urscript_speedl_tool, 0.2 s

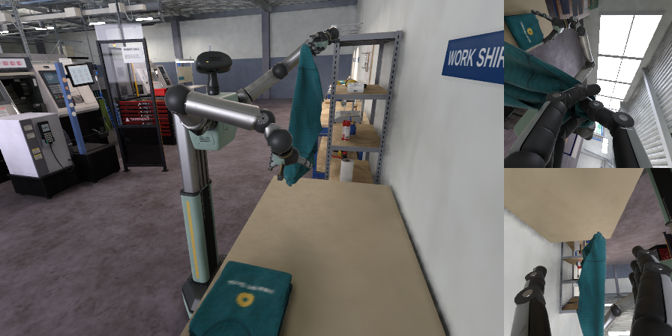R 133 364 957, 24 62 75, -95 1 30, 126, tips 0 -75 145, 23 74 147, 0 74 147, -23 74 147. L 272 -61 1377, -63 26 -73, -17 -97 -19, 0, tips 0 -4 139, 23 8 140, 0 -18 149, -23 3 143. Base. Camera 822, -1 36 93, 100 3 0

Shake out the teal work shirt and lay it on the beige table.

speedl(in_tool([0.000, 0.000, 0.000, 0.00, 0.00, 0.00]), a=5) # right
rq_move(0) # right
set_thumb([0.000, 0.000, 0.000]) # right
set_index([0.000, 0.000, 0.000]) # right
set_middle([0.000, 0.000, 0.000]) # right
set_ring([0.000, 0.000, 0.000]) # right
speedl(in_tool([-0.060, 0.008, 0.036, -0.03, -0.36, 0.08]), a=5) # left
rq_move(255) # left
set_thumb([0.000, 0.000, 0.000]) # left
set_index([0.000, 0.000, 0.000]) # left
set_middle([0.000, 0.000, 0.000]) # left
set_ring([0.000, 0.000, 0.000]) # left
set_base([0.000, 0.000, 0.00])
